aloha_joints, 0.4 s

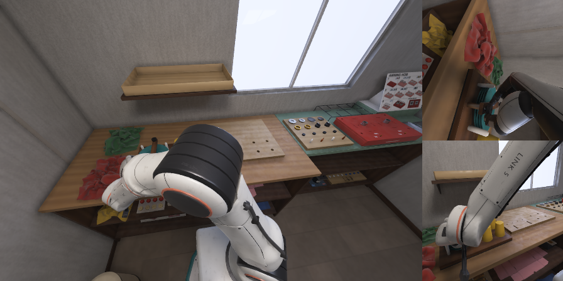R joints -63 20 119 98 -51 -97, 491 417 958, 63 -42 -65, 57 82 2, 12, tips 21 44 176, 22 90 178, 9 64 89, -15 61 79, -31 59 72. Torso joints 521. Base. Head -8 45. Camera 21 146 1590, 70 -10 -70, -14 -99 0
[-1.104, 0.352, 2.082, 1.710, -0.884, -1.696, 0.09, 0.021, 0.044, 0.176, 0.022, 0.090, 0.178, 0.009, 0.064, 0.089, -0.015, 0.061, 0.079, -0.031, 0.059, 0.072, 0.521, 0.000, 0.000, 0.000, -0.141, 0.780]

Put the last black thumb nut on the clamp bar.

[-1.148, 0.479, 1.883, 2.074, -1.141, -1.703, 0.00, 0.024, 0.068, 0.168, 0.025, 0.067, 0.170, 0.009, 0.064, 0.089, -0.014, 0.060, 0.079, -0.030, 0.059, 0.073, 0.521, 0.000, 0.000, 0.000, -0.142, 0.779]
